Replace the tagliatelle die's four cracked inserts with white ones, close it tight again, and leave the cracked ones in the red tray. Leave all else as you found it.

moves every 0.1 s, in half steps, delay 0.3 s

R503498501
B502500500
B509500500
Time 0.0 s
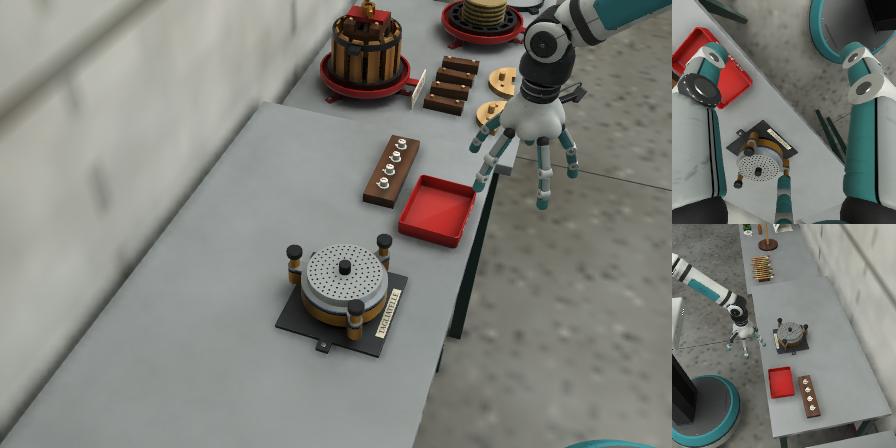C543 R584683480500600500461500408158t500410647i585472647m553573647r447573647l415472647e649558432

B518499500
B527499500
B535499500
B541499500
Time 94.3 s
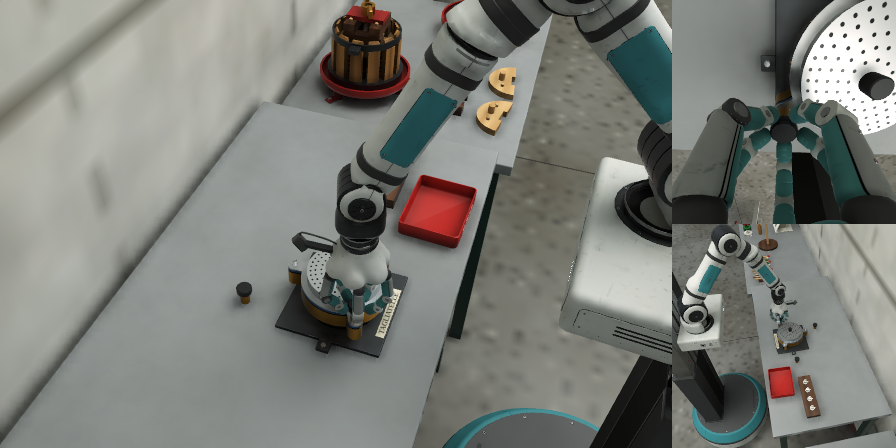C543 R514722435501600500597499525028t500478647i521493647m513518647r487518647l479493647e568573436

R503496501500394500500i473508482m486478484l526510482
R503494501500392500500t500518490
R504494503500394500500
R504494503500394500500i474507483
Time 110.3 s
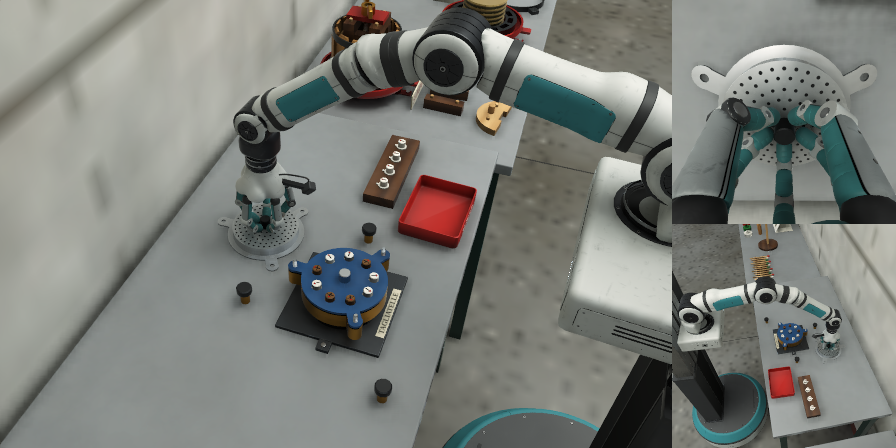C543 R469741506500600500405500470031t500477646i522493646m514519646r487519646l478493646e547622471

R509424495i498501500
R519408484i498501500
R536414461
R554434440
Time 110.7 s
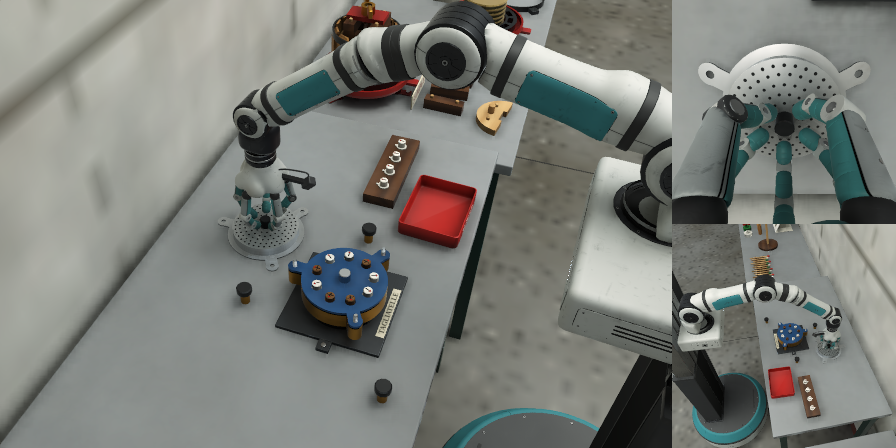C543 R469734506500600500404500470034t500475646i526491646m514520647r485520647l476492647e549614470

R568458424
R579480414
R582494410
R583498407
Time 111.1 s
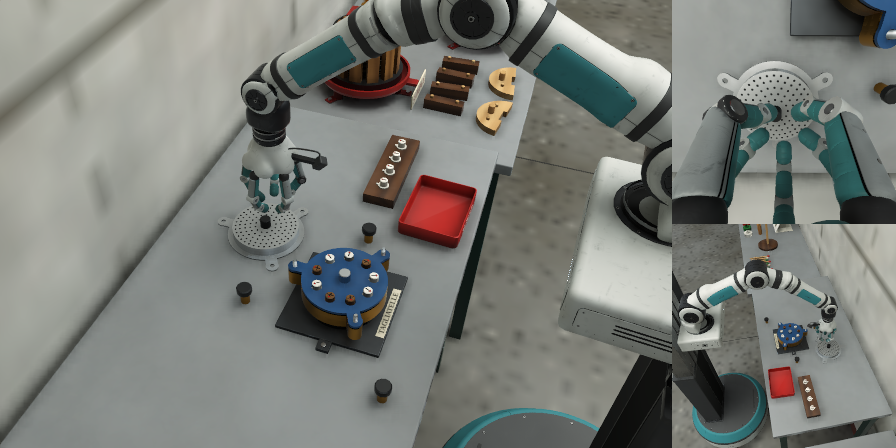C543 R477718496499600500404499470034t500475646i524492647m514520647r485520647l476492647e556594463

R583500409
R581504413
R572514422
R560526437
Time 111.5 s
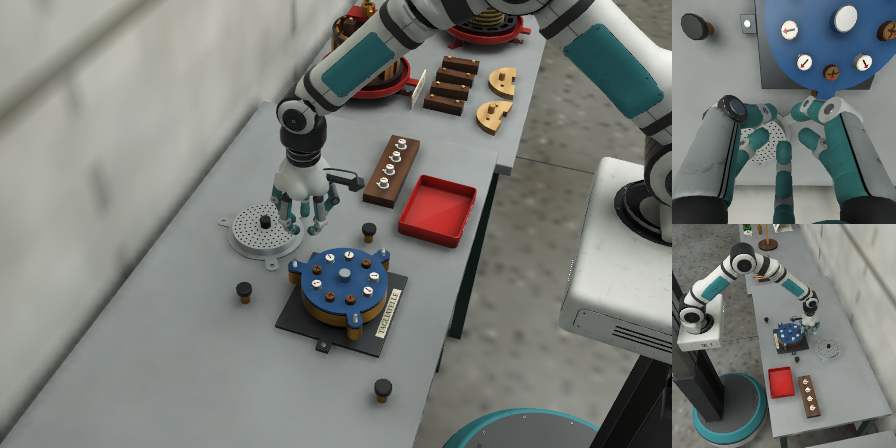C543 R495717476499600501405499470034t500475646i524492647m514520647r485520647l476492647e564580454

R537538463
R517544485t500502500i498501500m498498500r501498500l503501500
R507538496t500506500i494502500m496495500r503495500l506502500
R504526500t500509500i491503500m497495500r505493500
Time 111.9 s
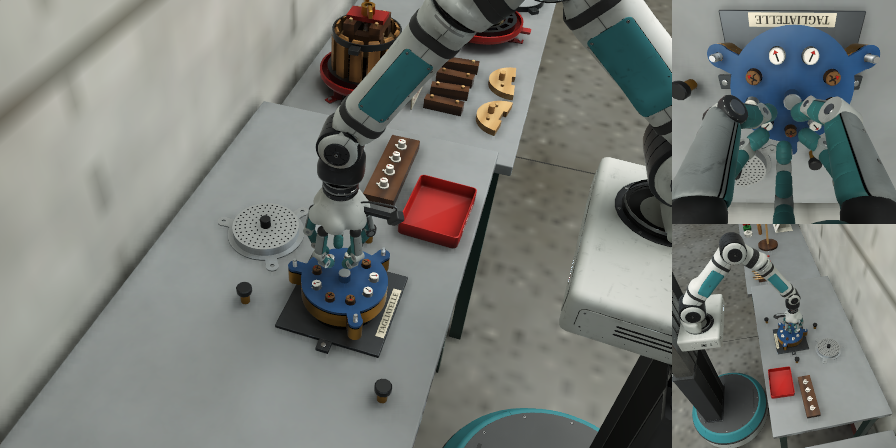C543 R509721461499600501405500470034t500475646i524492647m514520647r485520647l476492647e566576448

R503512501t500505500i495501500m497495500r503496500l506502500
Rt500505500i495502500m497495500r504496500l506502500
Rt500502499i496501498m497496498r503497498l504501498
Rt500509495i487504492m492489492r508489492l512504492
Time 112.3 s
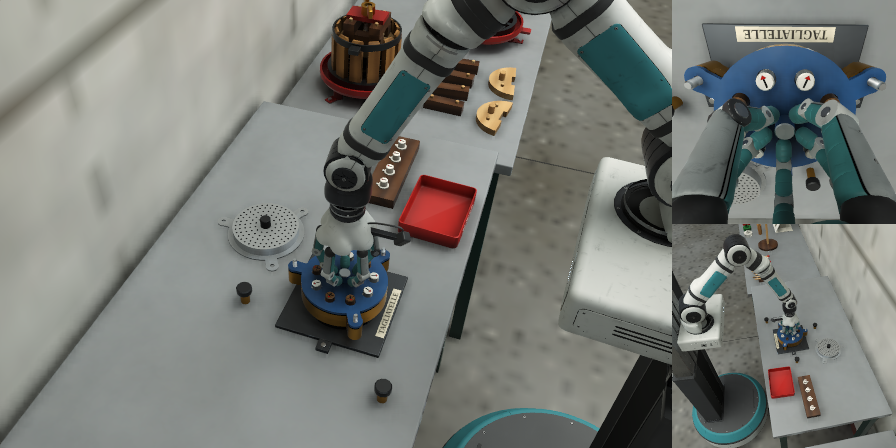C543 R510729460500600500404500470022t500482647i518494647m511516647r488515647l481494647e563580449

Rt500514491i480507486m487483486r513483486l519506486
Rt500515490i478507485m486481485r514481485l521507485
R501486502t500515491
R503472501m486482485
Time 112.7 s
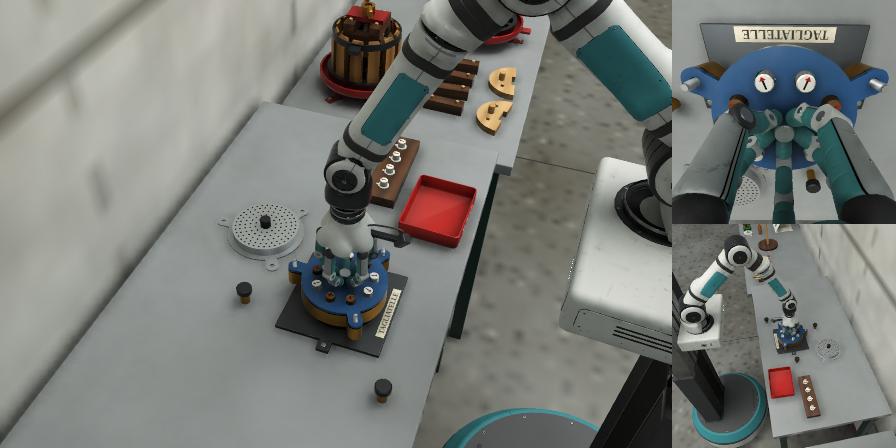C543 R510729460500600500405500470017t500484646i516495646m510513646r490513646l485495646e562580449

R503462501t500515491i478507485m486481484r514482485l521507486
R502456499t500516490i477507484m485480483r515481484l522507485
R496452484
R489452465
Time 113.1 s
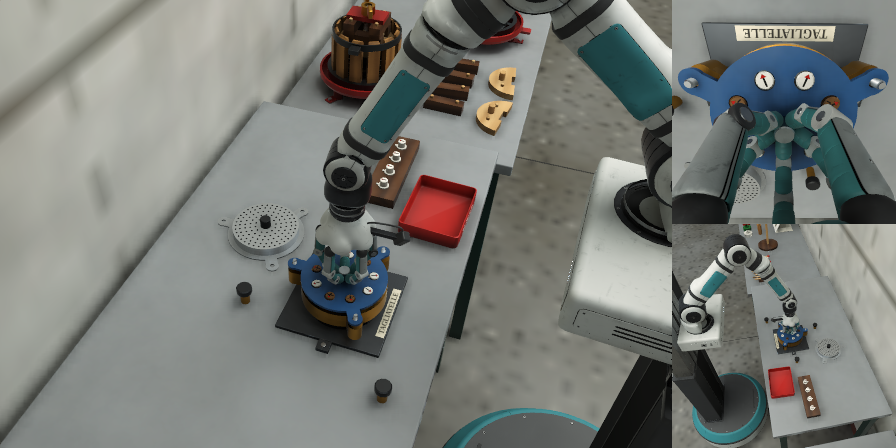C543 R509726460500600500404500470016t500485645i515495646m510513646r490513646l485495645e565577448

R478464437
R469476415
R464488401
R461494399
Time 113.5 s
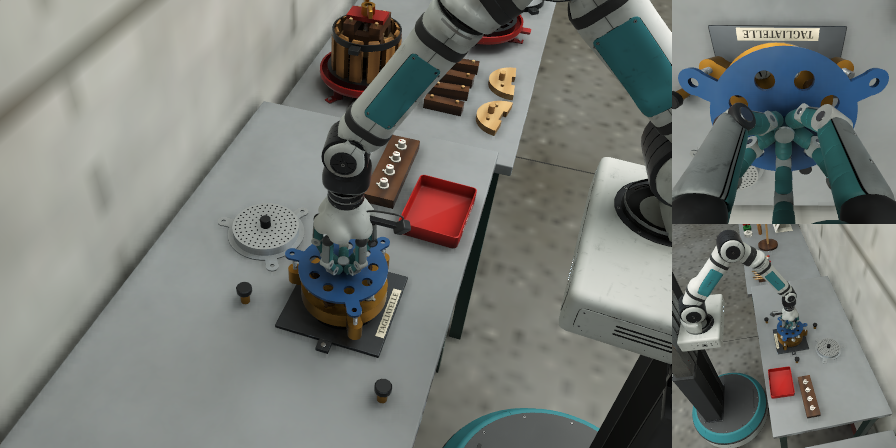C543 R507717454500600500404500470016t500485645i515495645m510513646r490513645l486495645e569573443

R463496398
R462496398
R462498398
R462498398
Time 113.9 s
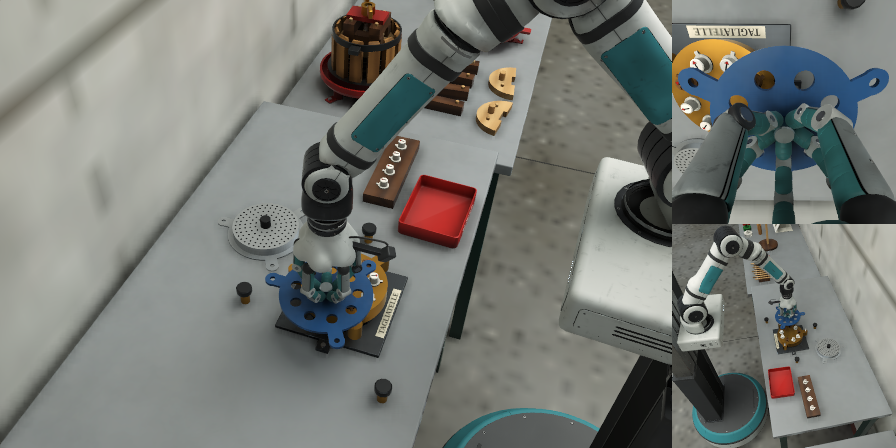C543 R499715433500600501404500470016t500485645i515495645m510513646r490513645l486495645e565576433

R465506403
R467516411
R477532435l521508485
R489548465
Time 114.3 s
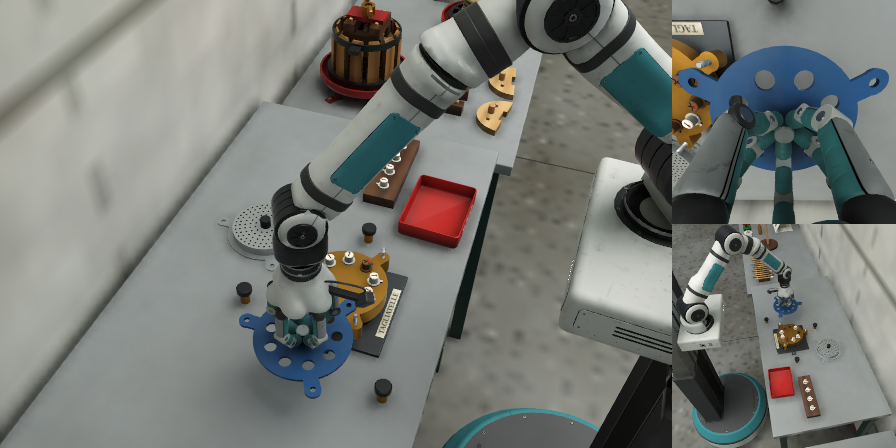C543 R490715410500600501404500470016t500485645i515495645m510513646r490513645l486495645e561582422

R497572490
R502588499
R503586501
R503572501t500514492i479505487m487483487r514484487l518506489
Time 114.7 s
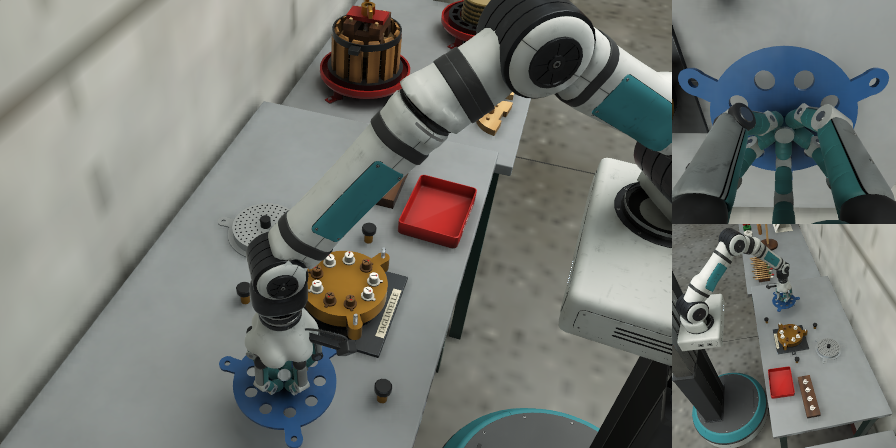C543 R485725398500600500404500470016t500485645i515495645m510513646r490513645l485495645e555591417

R503550501t500506497i491502495m494493495r506493495l508503496
R505530502t500499500i500501500m500500501r499500500l499500500
R503510501i501500500m500501500
R503502501r500500499
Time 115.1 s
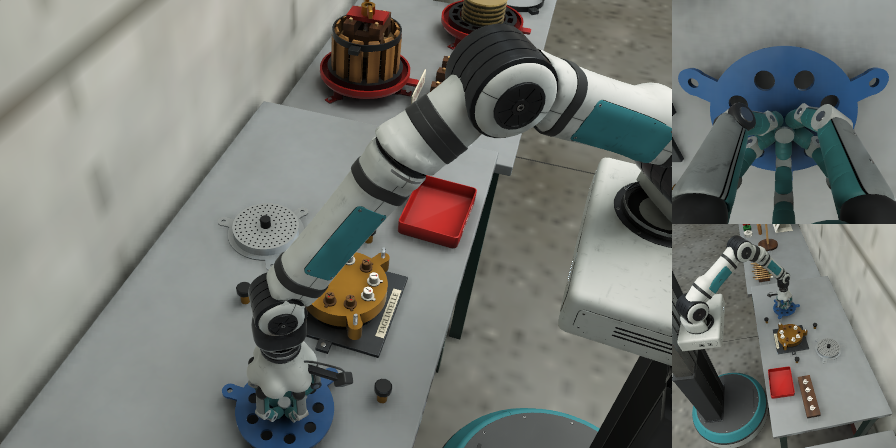C543 R485743398500600500404500470016t500484645i515495646m510513646r490513646l485495645e549602415

Rt500500499i501500499m500501499r500500499l500500499
Rt500498500i502499500m501502500r499502500l498500500
Rt500494500i506498500m504506500r497505500l494498500
Rt500492501i507497501m505507501r496507501l493498501
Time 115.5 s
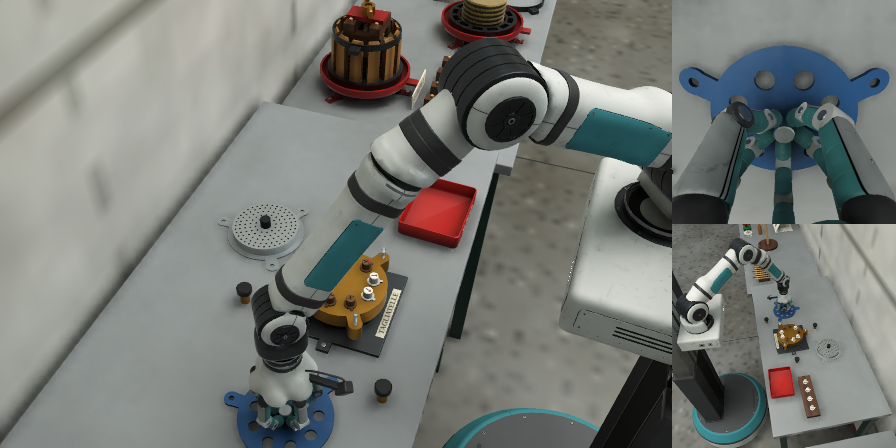C543 R485745398500600500405500470020t500483646i517495646m510514646r489514646l483495646e548603415

Rt500491501i508497501m505508501l492497501
R504492503t500493501m504506501l493498501
R504474503t500494501i505498501r499503501
R504448503t500501501i499500501m499499501r501499501l501500501
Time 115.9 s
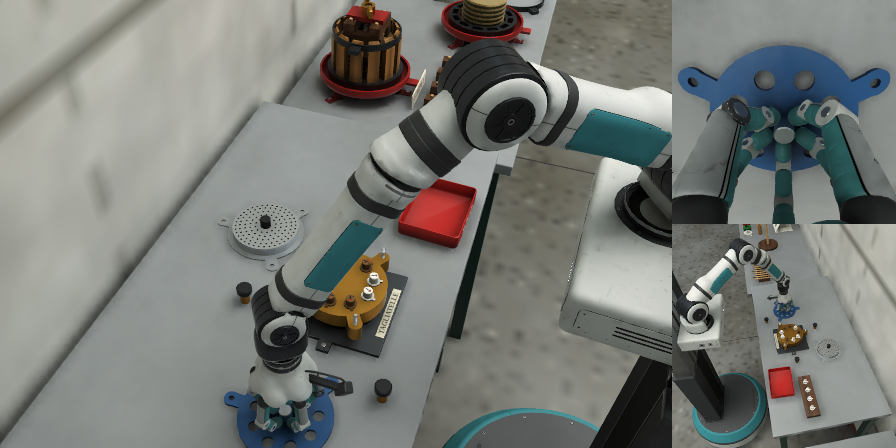C543 R485745398500600500404500470030t500477645i522493646m514518646r486518646l479493646e548603415

R505420506500498500500t500504500i496501500m498497500r503497500l504501500
R510404520500496500500t500505500i495502500m497496500r503496500
R517400541500494500500t500505500i495502500m497495500r503496500l505502500
R524414568500494500500t500505500i496502500m497496500l504501500
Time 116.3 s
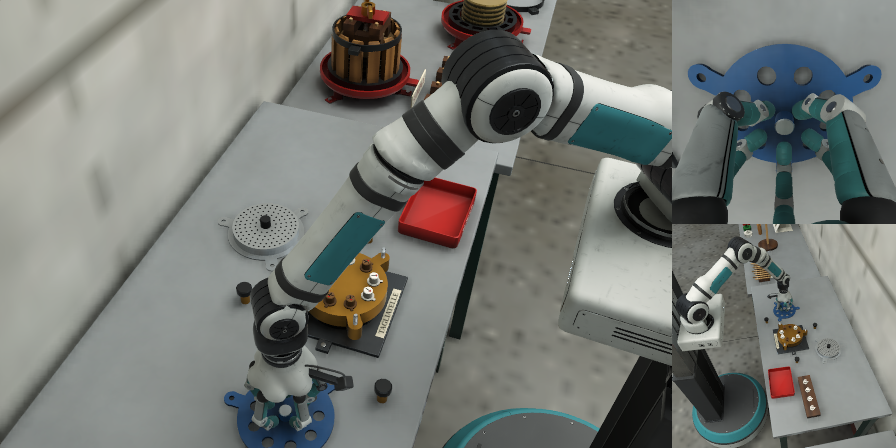C543 R486738399500600500405500470038t500472647i526491647m516522647r485521647l474492647e552596416

R533442593499492498500t500504498i494502497m496495497r504494497l506502497
R540470608501492497500t500501500i499500500m499499500r500499500l501500500
R541488614502492499500t500502500i497501499m498497499r502497499l503501499
R541498614502492499500t500506498i492503496m495493496r505493496l508503497
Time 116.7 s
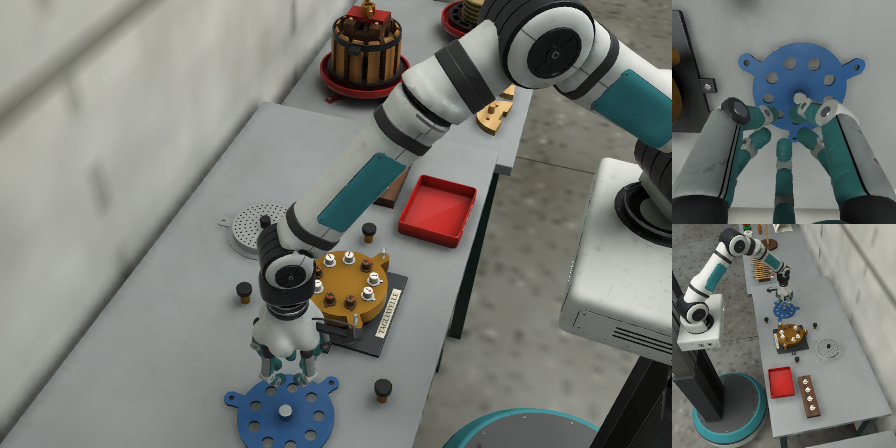C543 R489719409499600500406499466026t500479647i520493647m513517647r488517647l480493647e560582424

R541506614500492500500t500500501i501500501m501500501r499502501l500500501
R537516600500494500500i503499501
R528530576502496499500
R520540546t500499500i502499501m501502501r498502501
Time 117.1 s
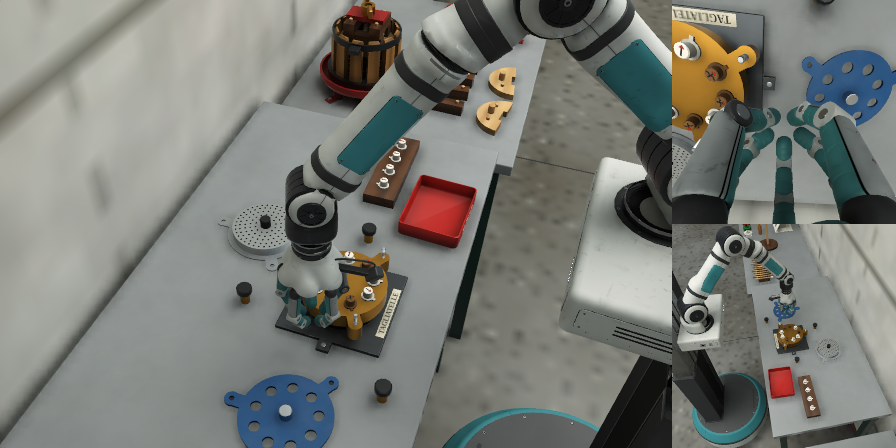C543 R498717433500600500408500460015t500483645i515495644m509512644r492511644l485495644e564577436

R510542520
R505536504501500502500t500504500i498500501m498498500r502497500l503501500
R503530501t500505500i496501500m497496500r503495500l505502500
R503520501t500505500i495502500m497496500r503495500l505502500
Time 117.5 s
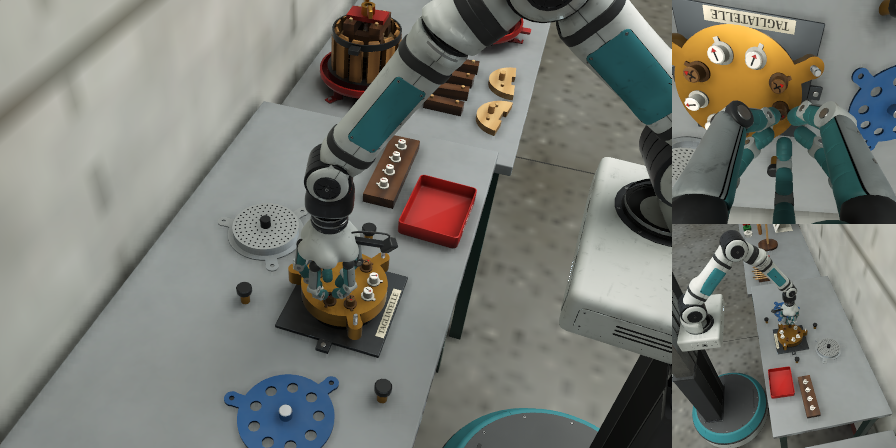C543 R503725448501600500409500458024t500480647i519494646m512516647r488516647l482494647e562580442

Rt500505500i494502500m497495500r503496500l505502500
R501500502500498500500t500501499i498501499m498498499r502498499l503501499
Rt500506496i492503495m494493494r506492494l509503494
Rt500511493i486505491m490487490r510487490l515505490
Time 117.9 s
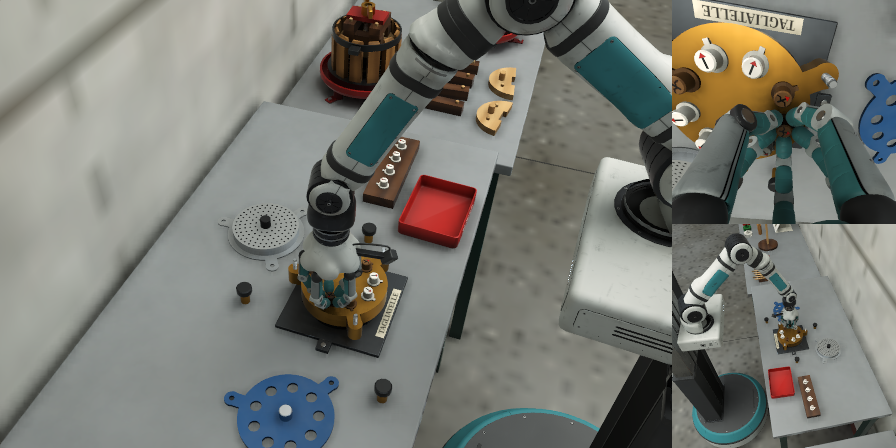C543 R503731448500600500409500458015t500485647i516495647m509513647r491512647l485496647e559583442

Rt500513492i484505489m489485488r511485488l517505488
Rt500512493m489486489r510486489l516505489
R503492501i485505490
R503480501l516505490
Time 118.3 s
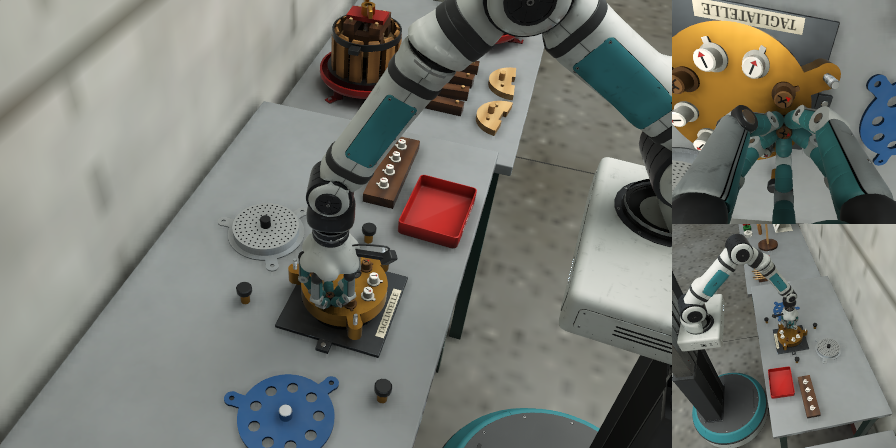C543 R503731448500600500410500457012t500486646i513495646m509511646r492511646l487496646e559583442

R503462501i486505491
R503446501
R508438507
R520442521
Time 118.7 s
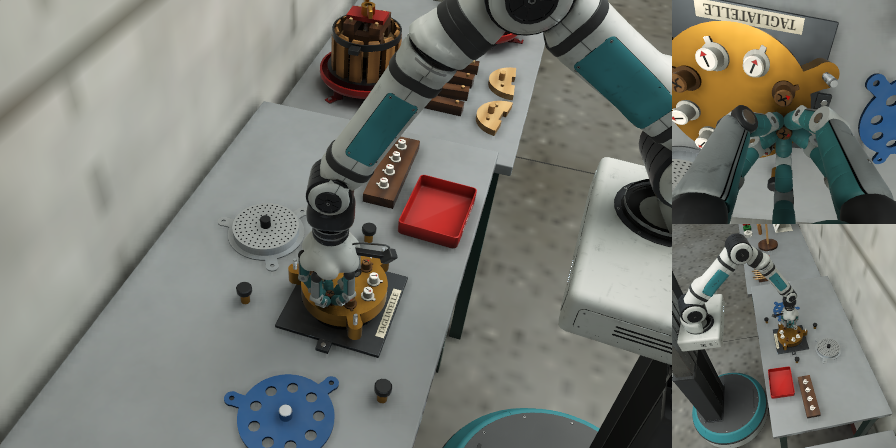C543 R503728448500600500410500457011t500486646i513495645m508511646r492511646l487496646e561580442

R534452543
R555466571
R570482592
R578492602
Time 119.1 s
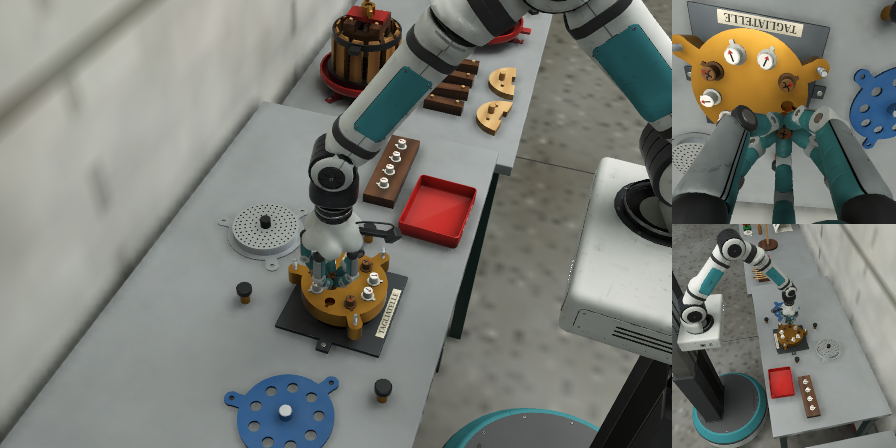C543 R505716451500600500410500457011t500486646i513495645m508511646r492511646l487496646e569572443

R580496605
R581498604
R580500602
R580500602
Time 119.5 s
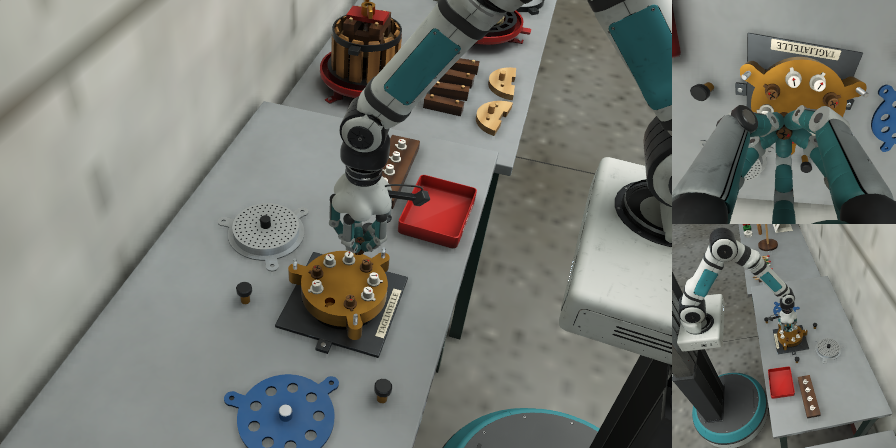C543 R520713470500600500410500457011t500486646i513496645m508511646r492511646l487496646e578568453

R580502605
R579510603
R574526594
R558552576
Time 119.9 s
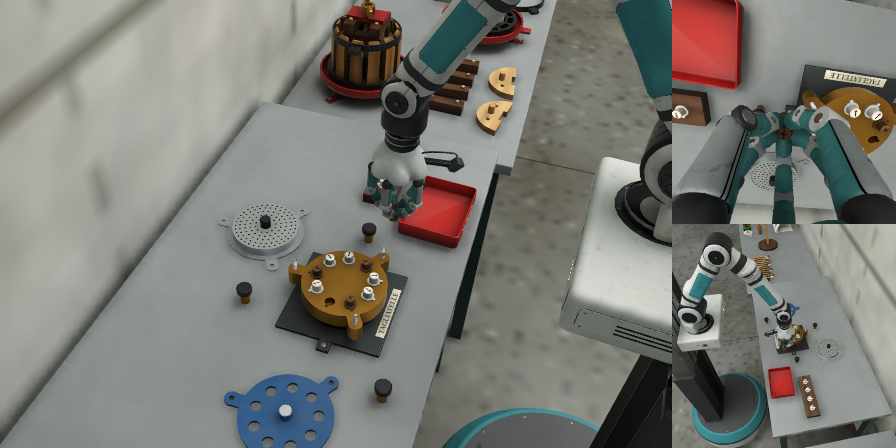C543 R537713492500600499410499457011t500486646i513495645m508511646r492511646l487496646e586566463

R541568553l516504490
R521564527
R509546509
R503520501
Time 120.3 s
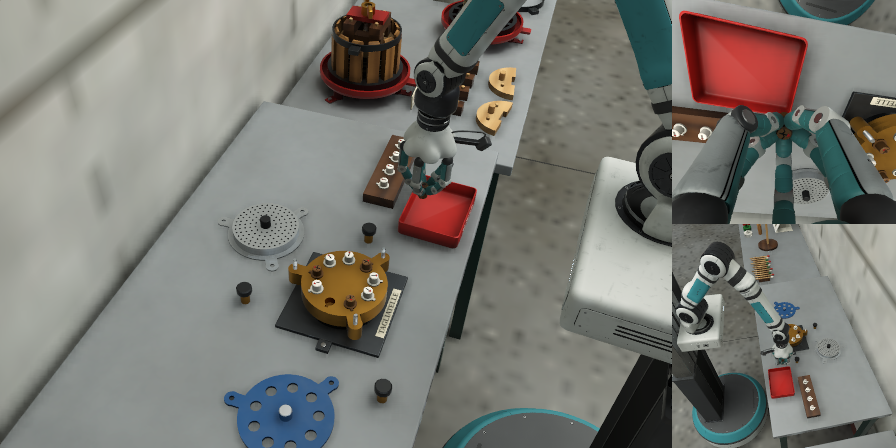C543 R551721510500600499410499457011t500486646i513495645m508511646r492510646l487496646e587572476

R502504499
hold
hold
hold
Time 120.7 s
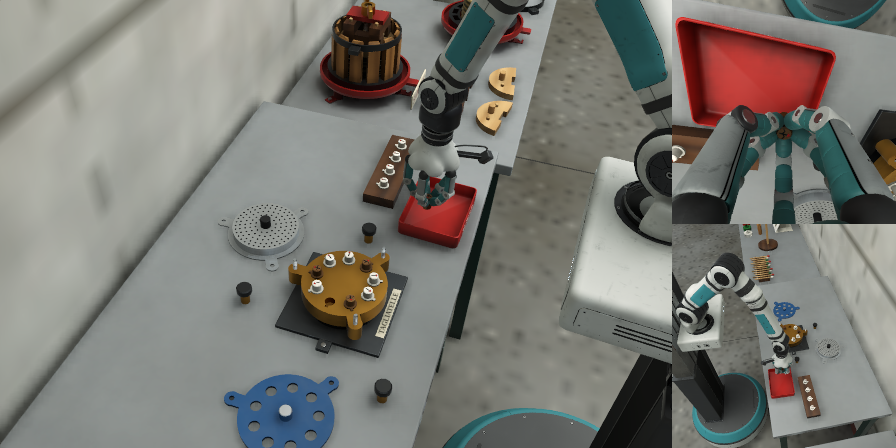C543 R552729513500600500410500457011t500486646i513495645m508511646r492510646l487496646e584576479

hold
hold
R501498497
hold
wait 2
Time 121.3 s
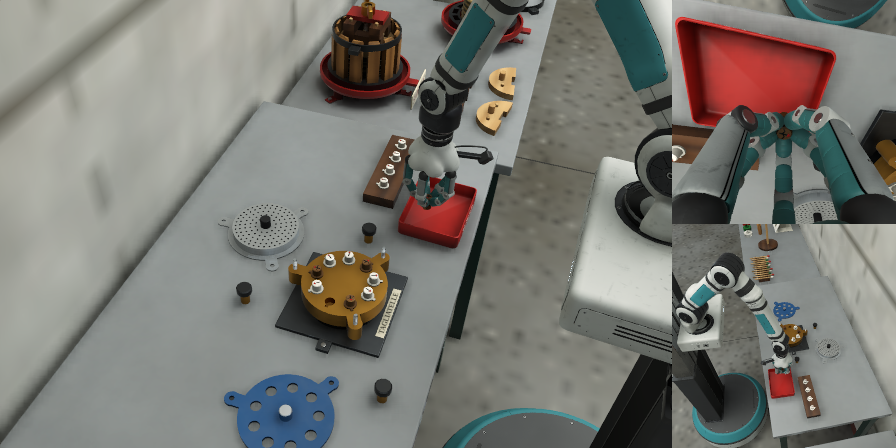C543 R552729513500600500410500457011t500486646i513495645m508511646r492510646l487496646e584576479

R501514502
R498530505
R498544505
R501548502t500509495i490503494m492489493r508490493l512503493
R504540498t500503498i496501498m497496498r503496498l504501498
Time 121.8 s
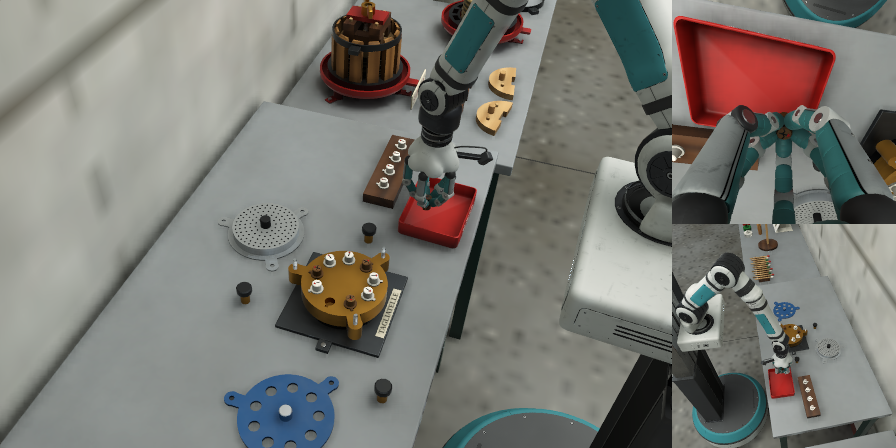C543 R552731513500600500410500457011t500486646i513495645m508511646r492510646l487496646e582578481

R504526498t500499500i501500500m500501500r499500500l499500500
R502512499
Rm500501500r500501500
Rt500499500i501500500m501501500l499500500
